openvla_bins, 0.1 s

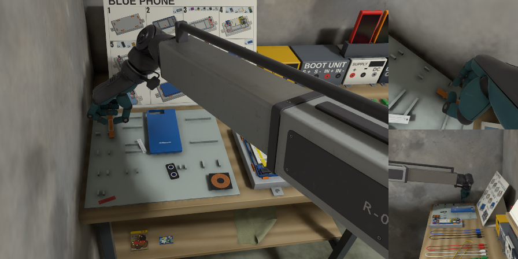R -207 -12 844, -8 82 57, -97 6 -22, 0, tips 17 34 104, 19 62 104, 7 36 87, -9 32 79, -18 32 70. Base. Camera 588, 6 -76 -65

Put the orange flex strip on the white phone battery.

128 131 128 128 128 128 1 128 128 128 128 128 128 128 128 128 128 128 128 128 128 128 128 128 128
